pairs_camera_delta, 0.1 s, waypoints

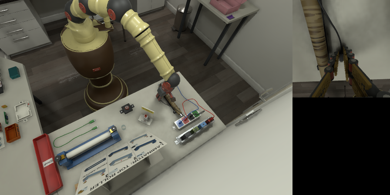R 97 -2 1040, -15 33 93, -85 44 -29, 12. Base. Camera 1757, 4 -47 -88

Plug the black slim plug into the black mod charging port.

position x=+3 y=-28 z=-53 rotation rx=-13.3 ry=-5.3 rz=+1.4 grip=-5 | base forward=+0 left=+0 turn_left=+0.0
